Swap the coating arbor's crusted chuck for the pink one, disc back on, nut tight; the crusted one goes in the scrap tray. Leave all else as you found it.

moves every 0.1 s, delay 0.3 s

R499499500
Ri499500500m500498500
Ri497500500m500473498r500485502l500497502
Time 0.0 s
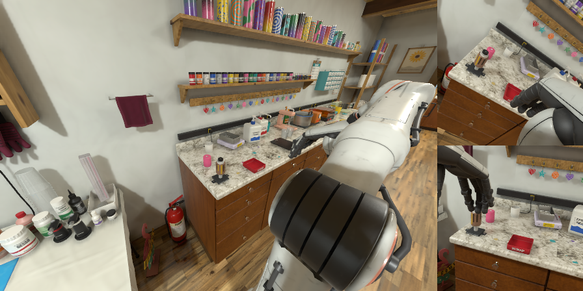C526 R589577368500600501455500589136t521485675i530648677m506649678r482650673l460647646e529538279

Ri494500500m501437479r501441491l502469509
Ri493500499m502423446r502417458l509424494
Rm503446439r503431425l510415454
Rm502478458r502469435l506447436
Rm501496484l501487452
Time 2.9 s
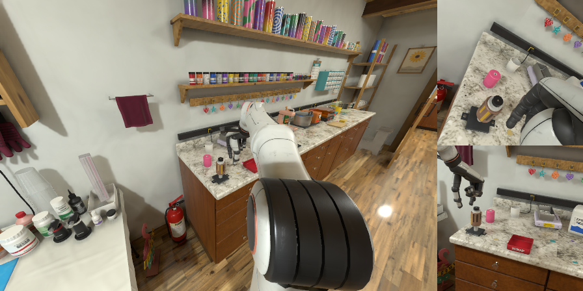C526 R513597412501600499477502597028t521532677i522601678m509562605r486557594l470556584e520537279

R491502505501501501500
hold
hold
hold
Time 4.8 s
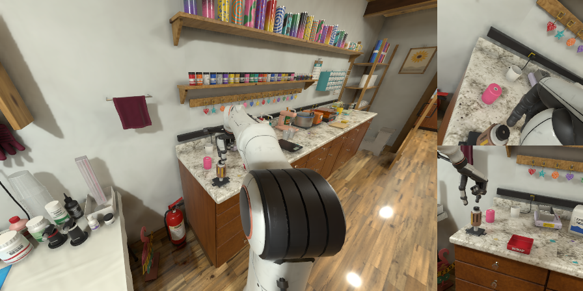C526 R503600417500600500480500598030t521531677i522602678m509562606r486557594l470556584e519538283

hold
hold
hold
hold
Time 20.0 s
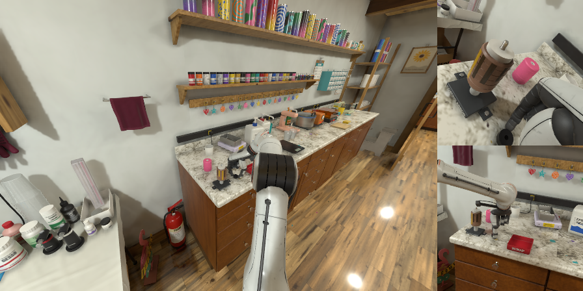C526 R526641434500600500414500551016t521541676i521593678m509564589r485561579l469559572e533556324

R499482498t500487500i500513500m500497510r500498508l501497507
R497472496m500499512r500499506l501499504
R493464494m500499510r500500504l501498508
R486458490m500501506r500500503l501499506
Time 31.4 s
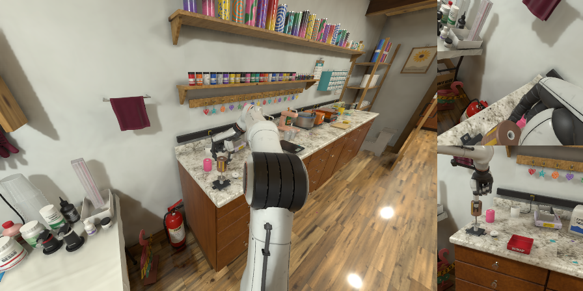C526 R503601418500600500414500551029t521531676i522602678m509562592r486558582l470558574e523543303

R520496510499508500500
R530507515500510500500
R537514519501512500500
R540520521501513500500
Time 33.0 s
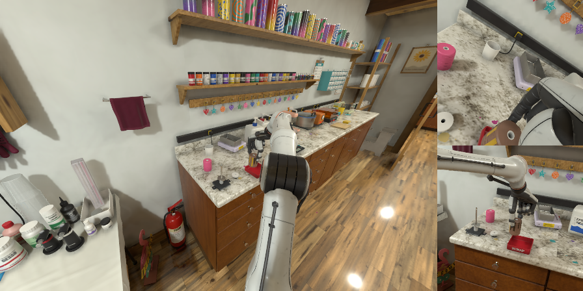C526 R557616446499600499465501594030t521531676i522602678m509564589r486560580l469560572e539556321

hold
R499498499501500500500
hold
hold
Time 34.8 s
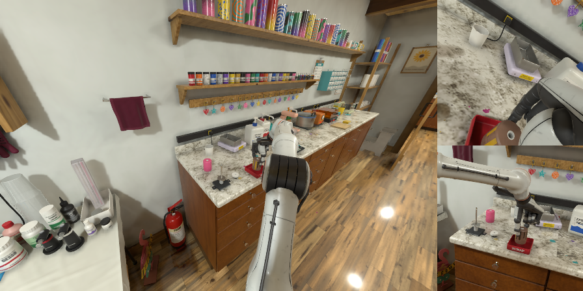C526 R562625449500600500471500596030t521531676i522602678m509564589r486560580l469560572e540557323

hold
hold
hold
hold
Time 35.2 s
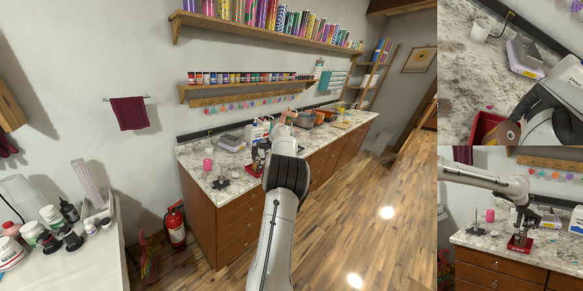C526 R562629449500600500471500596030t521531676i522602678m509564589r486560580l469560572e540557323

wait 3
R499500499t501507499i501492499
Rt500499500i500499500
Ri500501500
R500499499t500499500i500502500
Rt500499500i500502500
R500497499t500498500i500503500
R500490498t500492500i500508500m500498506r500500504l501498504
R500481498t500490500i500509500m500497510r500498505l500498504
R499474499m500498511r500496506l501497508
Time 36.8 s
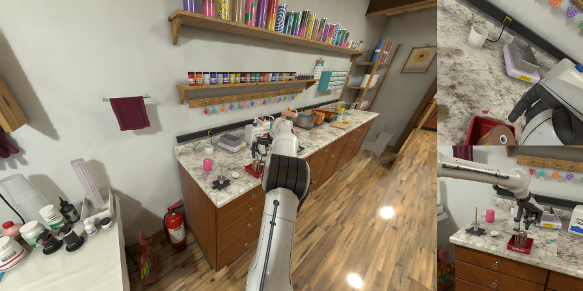C526 R562621449500600500471500596047t521519677i521613678m509561600r486557586l469557579e539557322

R459497502500494500500r500500503l501500502
R452500502500494500500l501500502
R449501502500494500500l500499502
R448501502500493500500
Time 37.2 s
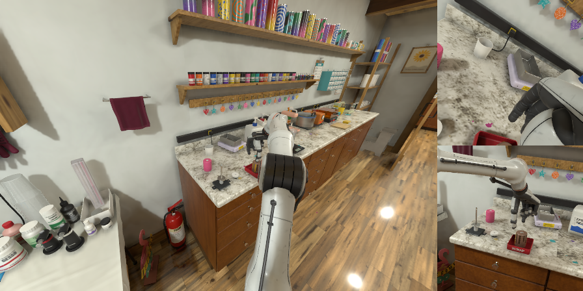C526 R551616450500600500466500594048t521518676i521614678m508562605r486557592l469557582e537556322

R448501502500493500500l501499501
R450502502500494500500
R449502502501494501500
R449501502501493501500
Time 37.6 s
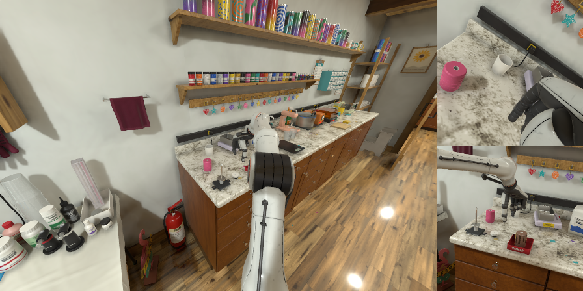C526 R526617452500600500456501590048t521518676i521614678m509562605r486557594l469556584e528555323

R449500502500493501500
R449501503500493501500
R451502503501494501500
R457501502501495501500
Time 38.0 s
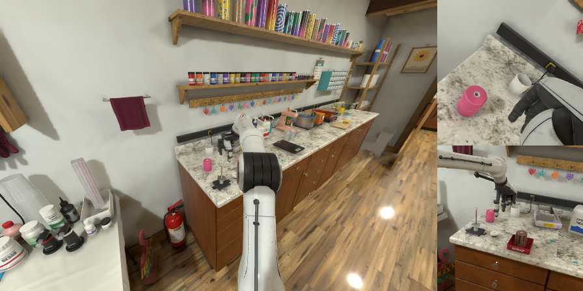C526 R503618453500600500447501585048t521518676i521614678m509562605r486557594l470555585e522556325

R464500501500495501500
R475500501
R485500500501498500500
R493499499
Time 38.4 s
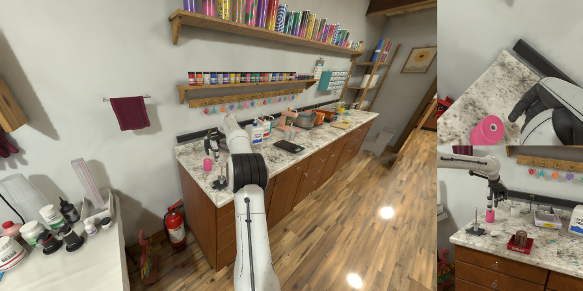C526 R484619455500600500440500580048t521518676i521614678m509562605r486557594l470555585e516559329

hold
R501499499500500501500
hold
R501500499t500503500i500497500
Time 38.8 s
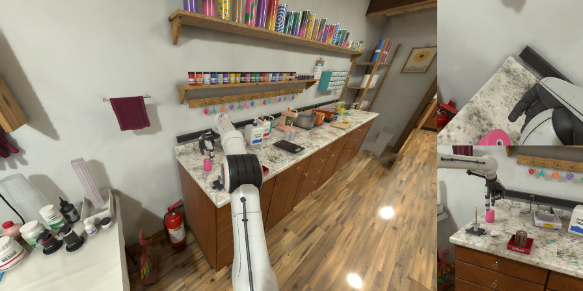C526 R480619455501600500438500579048t521518676i521614678m509562605r486557594l470555585e514559329

R501506499t500506500i500495500
R501512499i500495500
R501514498t500505500i500494500
R501513498t500504500i500494500
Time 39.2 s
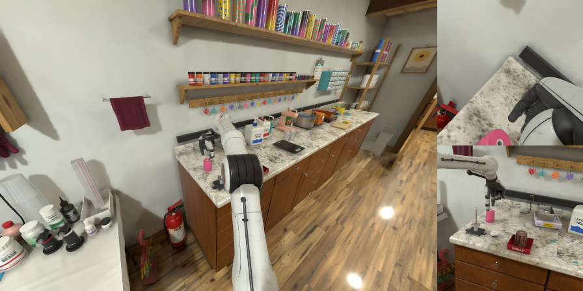C526 R480620455500600500438500579044t521521677i521611678m509562605r486557594l470555585e514560329

R502511498t500504500i500494500
R501510498t500504500i499494500
R501508499t500504500i499494500
R501507499t500504500i500494500
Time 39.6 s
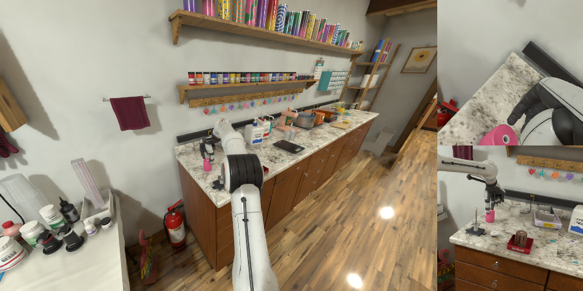C526 R480627455500600500438500579035t521527677i522604678m509562605r486557594l470555585e515559329

Rt501502500i501495499
R500501499t501508499i501491498m500500498r500501497l500500498
Rt501514498i501486497m500500495r500500496l500500496
Rt501516497i502485497r500500496l501501496
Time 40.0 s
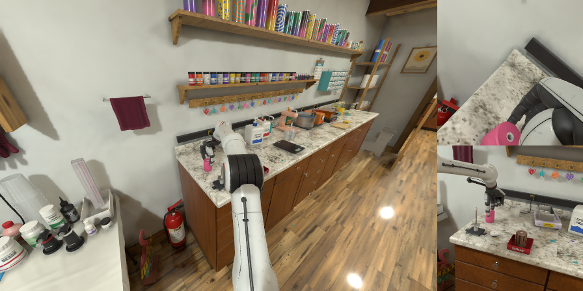C526 R481630455500600500438500579031t521529677i521601679m509562605r486557594l470555585e515559329

Rt501516497i502484497m500500495r500500496l501501496
Rm500500496r500500496l501501496
R500498499m500500496r500501496
R500491498m500500496r500501496l500501497
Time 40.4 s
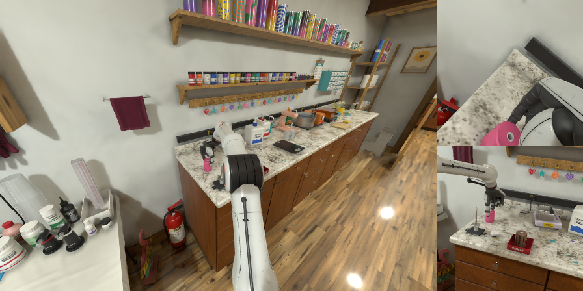C526 R481630455500600500438500579029t521530676i522600678m509562599r486557589l470556580e515559329

R501483497m500500496r500501496l500501497
R505474491500498500500m500500496r500501496l500501497
R510470484500495500500m500501496r499501496l500501497
R514466478500492500500
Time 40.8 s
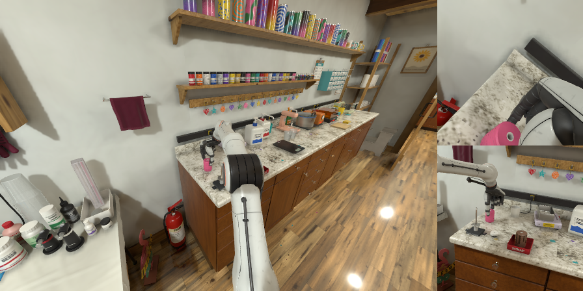C526 R481626454500600500438500579029t521530676i522600678m509562594r486558584l470558576e515559328

R516465473499491500500m500502498r499502498l500501498
R518463471499491500500
R518464471499491500500
R519464470499491500500
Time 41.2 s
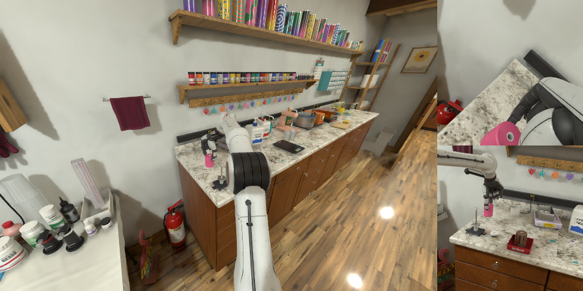C526 R486613446500600501430499572030t521530676i522600678m509563590r486559580l469559573e518553322

R518465470498491500500
R518468469498491500500
R519473469498492500500
R518483470499493500500
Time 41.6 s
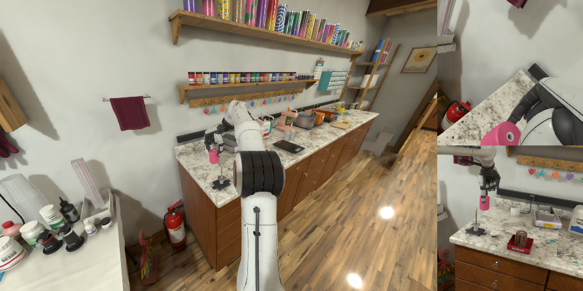C526 R494597433500600501421499562030t521530676i522600678m509564589r486560580l469559572e521548314

R515494474499494500500
R511501481498495500500
R508503487498497500500
R504502493
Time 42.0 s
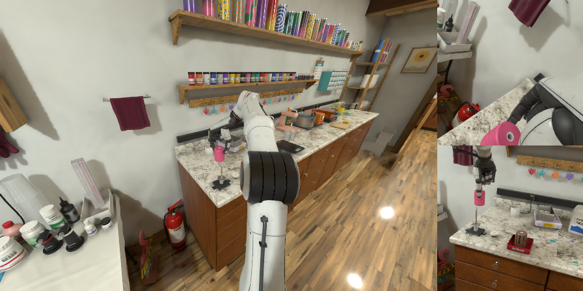C526 R501590421500600502415499553030t521530676i522600678m509564589r486560580l469559572e523544306

hold
hold
hold
hold
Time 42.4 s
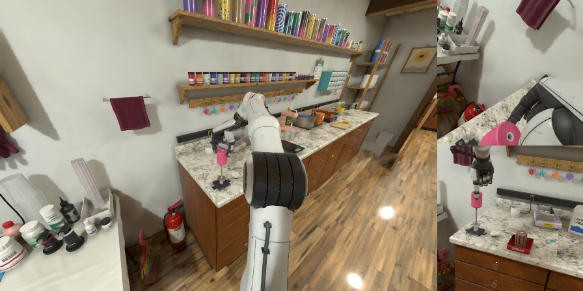C526 R503591418500600500414499551030t521530676i522600678m509564589r486560580l469559572e524544304

R500500499
R500501500
R499503500
R499504499
R500504499
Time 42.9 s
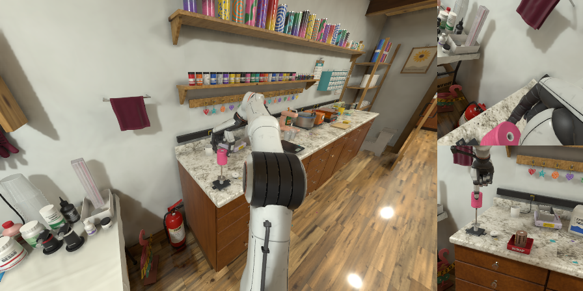C526 R503591418500600500414500551030t521530676i522600678m509564589r486560580l469559572e524544304

R500503499
R500503499
R500503498
R500503498
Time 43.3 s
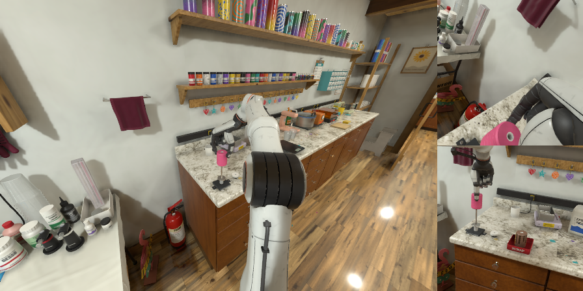C526 R503593418500600500414500551030t521530676i522600678m509564589r486560580l469559572e524544304

hold
R500500499
hold
hold
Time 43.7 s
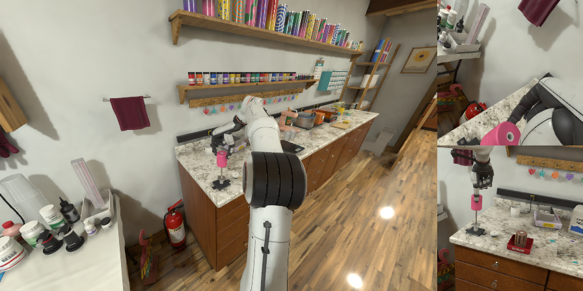C526 R503595418500600500414500551030t521530676i522600678m509564589r486560580l469559572e523544304

R501506499
R501514499
R500522499
R500527499
R500529498
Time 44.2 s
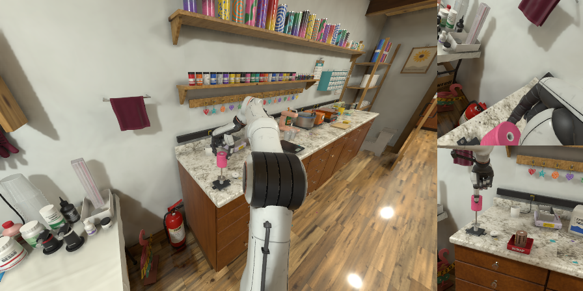C526 R503597418500600500414500551030t521530676i522600678m509564589r486560580l469559572e524543304

R500528498
R500523499
R501518499
R501511499
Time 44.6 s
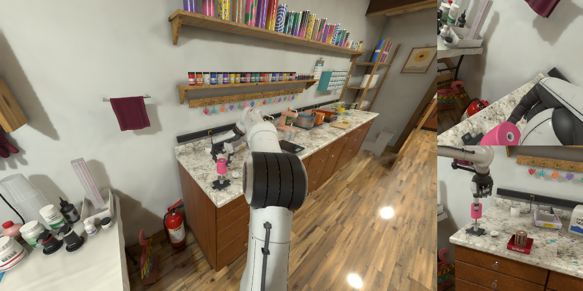C526 R503610418500600500414500551030t521530676i522600678m509564589r486560580l469559572e523543303

R500506499
R500503499
hold
hold
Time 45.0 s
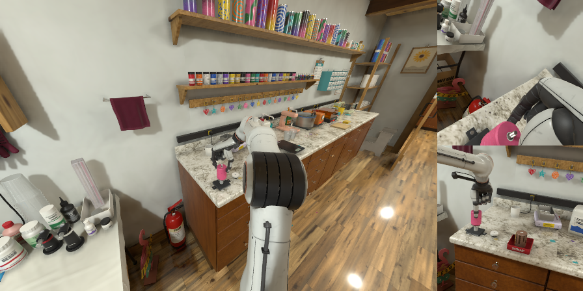C526 R503617418500600500414500551030t521530676i522600678m509564589r486560580l469559572e524544304

Rt501508499i501492499
R500501499t500499500i500499500
Ri500501500
R500500499t500499500i500502500
Rt500498500i500502500
R500497499t500497500i500502500
R500490499t500495500i500506500m500499506r500500504l501498505
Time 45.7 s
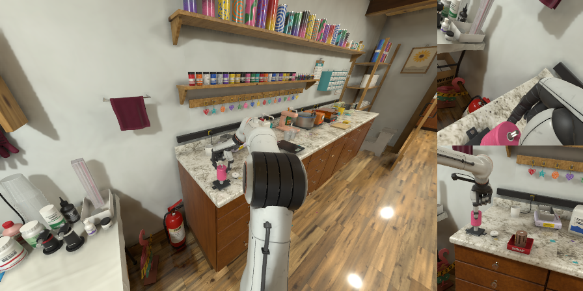C526 R503617418500600500414500551033t521528677i522601679m509564589r486560580l469559572e523543304

R500483499t500497500m500499508r500498505l500498505
R501477499t501500500i500503499m500500508r501496506l501498508
R502474500t500501500m500500508r500498508l501498506
R506478503m500499507l500500504
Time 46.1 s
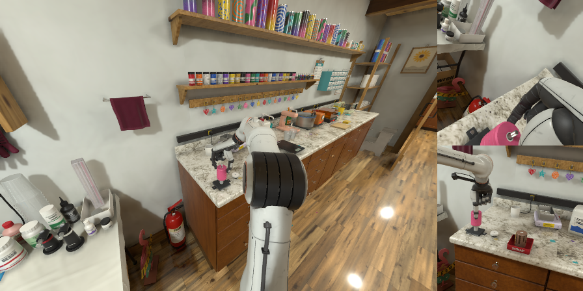C526 R503616418500600500414500551037t521525677i522605679m509564591r486560581l469559573e523543303

R511487507m500499506r500501505l500500502
R518499512r500500503l501500502
R524509516l501500502
R526522517l501500502
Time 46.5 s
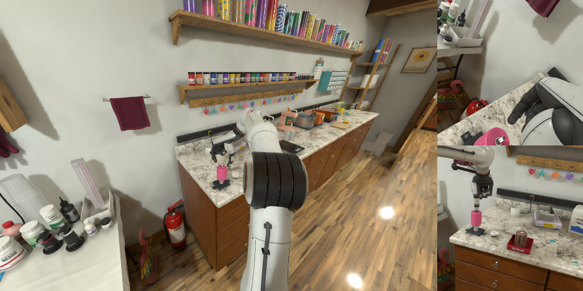C526 R504606419500600500414500551039t521525677i522608678m509563602r486557590l469556581e524543304

R526531517r500500501l500499501
R524537515
R521537514
R517532511
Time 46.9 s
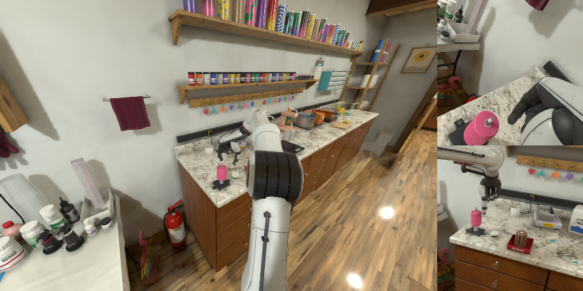C526 R515612426500600500414500551039t521525677i522608678m509562605r486557593l470556584e528549314

R514526508
R510518505
R506511503
R503505501
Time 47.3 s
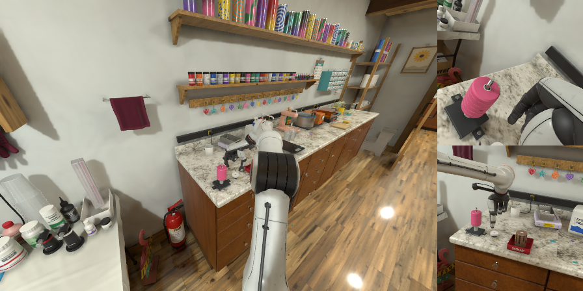C526 R523626432499600499414500551039t521525677i522608678m509562605r486557594l469555584e531553320

hold
hold
hold
R500505498t500504500i500498500
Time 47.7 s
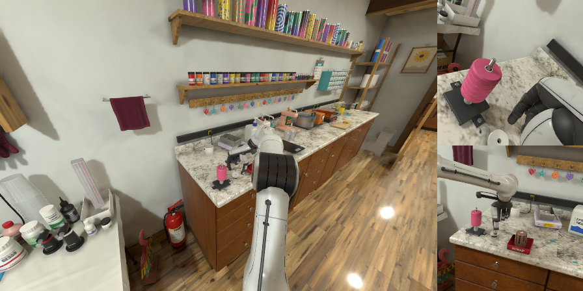C526 R526632434500600500414500551039t521525677i522608678m509562605r486557594l469555584e533555322

R499511498t500506500i500496500
R499512499
R499510499t500505500i500496500
R499509498t500504500i500496500
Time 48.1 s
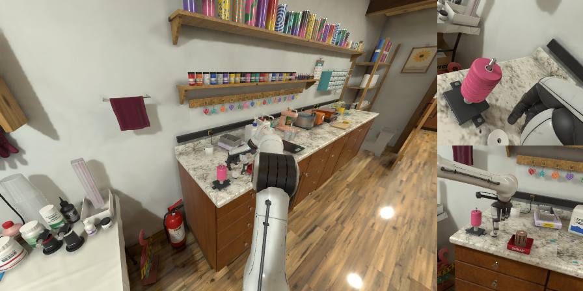C526 R526633434500600500414500551038t521526677i522607678m509562605r486557594l469555584e533555322

R499507499t500504500
R500503499t500504500i499497500
Rt500504500i499496500
Rt500504500
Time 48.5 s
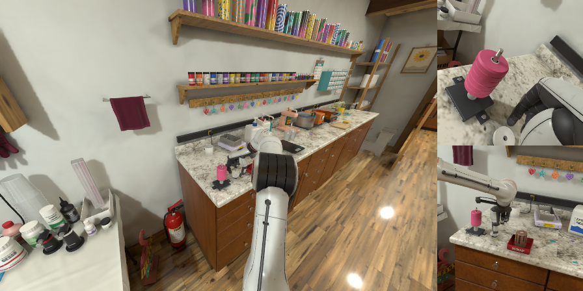C526 R526639434500600500414500551028t521533677i522602678m509562605r486557594l469555584e533556323

Rt500504500i500496500
Rt500499500i501500500
Rt501503499i501496499m500500499r500501499
Rt501507498i501493498m500500496r500501496l501501497
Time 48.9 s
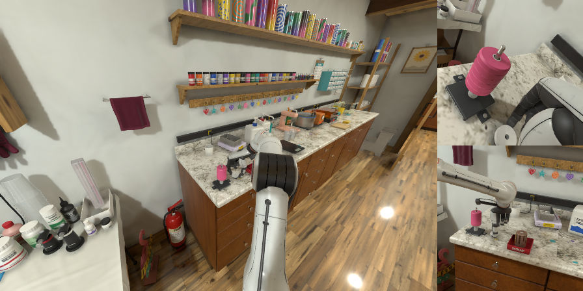C526 R526639434500600500414500551022t521537677i521599678m509562605r486557594l469555584e533555323

Rt501510498i501491498m500500495r500500496l501501496
R500498499m500500495r500500496
R500491499i500492499m500500496r500500496l501501496
R499483499m500500496r500500496
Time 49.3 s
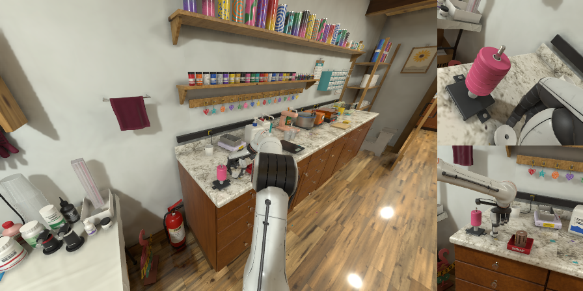C526 R526639434500600500414500551021t522538676i522598677m509562602r486558591l470556582e533555323

R496473496m500500496r500501496l501501497
R492467493m500500496r500501496l500501497
R487461490m500500496r499501496l500501497
R484459487m500500496r499501496l500501497
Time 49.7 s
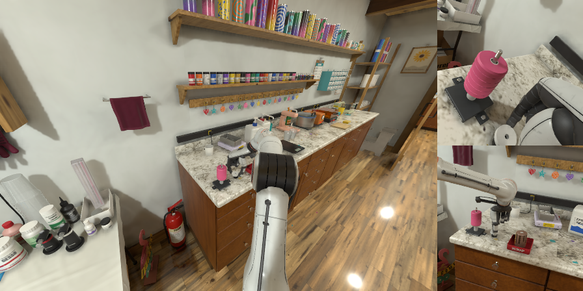C526 R525635434500600500414500551020t521538676i521598678m509562597r486557586l470557578e532554322

R482457485
R480458485m500501497r500502498l500501498
R478464484
R478472483
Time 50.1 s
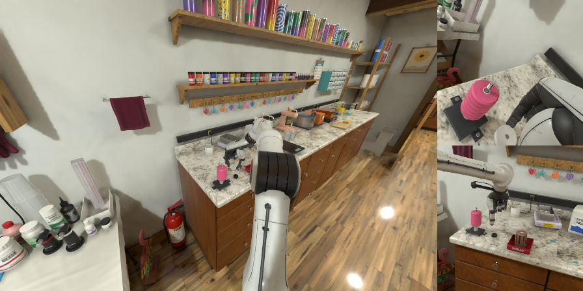C526 R520620430500600500414500551020t521538676i521598678m509562592r486558582l469558574e530551317

R478483482m500501499r499502499
R478493483
R483500486
R489502491
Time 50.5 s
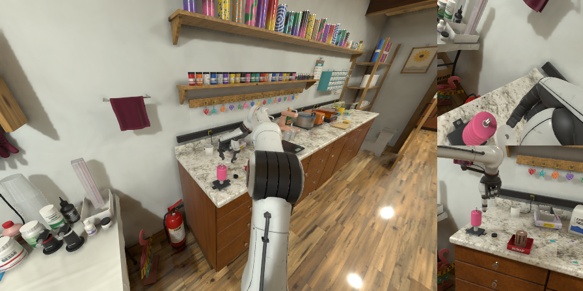C526 R510604423500600501414500551021t521538676i521598678m509563589r486560580l469559573e525545307

R496502495
hold
R500499499
hold
